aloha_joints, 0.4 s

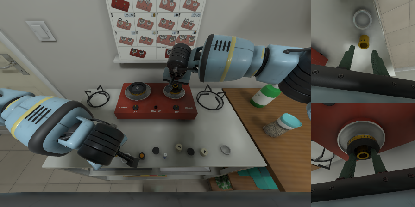R joints 131 20 -104 85 -108 76 -95, 648 -104 123, 42 -12 -90, 27 96 0, 36. L joints 122 33 -105 141 70 -99 161, 345 169 56, 21 26 -94, -79 62 0, 40. Torso joints 318. Base. Head 0 50. Camera 219 0 485, 64 0 -76, 0 -100 0
[2.124, 0.577, -1.837, 2.462, 1.226, -1.736, 2.809, 0.36, 2.287, 0.346, -1.809, 1.486, -1.877, 1.331, -1.660, 0.33, 0.318, 0.000, 0.000, 0.000, -0.001, 0.870]

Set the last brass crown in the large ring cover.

[2.082, 0.572, -1.874, 2.443, 1.161, -1.722, 2.811, 0.36, 2.298, 0.348, -1.803, 1.488, -1.868, 1.341, -1.665, 0.37, 0.318, 0.000, 0.000, 0.000, -0.001, 0.868]
